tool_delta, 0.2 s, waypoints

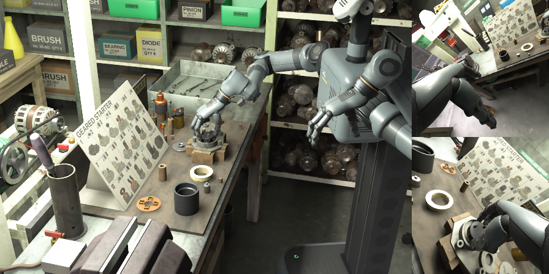R 0 945 1684, -3 100 0, -97 -3 -24, 43, tips 17 17 123, 26 77 125, 6 76 124, -14 42 56. L 329 672 1193, 0 100 -1, 100 0 8, 96, tips 17 13 122, 29 -106 123, 6 -107 125, -18 -107 121. Base. Camera 1848, 0 49 87, 100 1 0

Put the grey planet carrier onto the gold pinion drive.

R500500500500500500486t500501500i500499500m500499500r500500500 L500500500 B500500500
